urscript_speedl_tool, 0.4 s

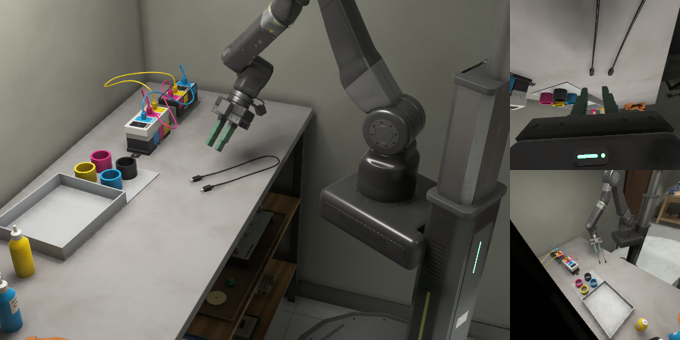R -101 877 1514, -49 74 -46, 68 -1 -73, 26. Base. Camera 1810, 0 53 85, 100 -1 0

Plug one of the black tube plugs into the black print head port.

speedl(in_tool([0.023, 0.006, 0.064, 0.21, -0.01, 0.21]), a=5)
rq_move(195)
set_base([0.000, 0.000, 0.000])
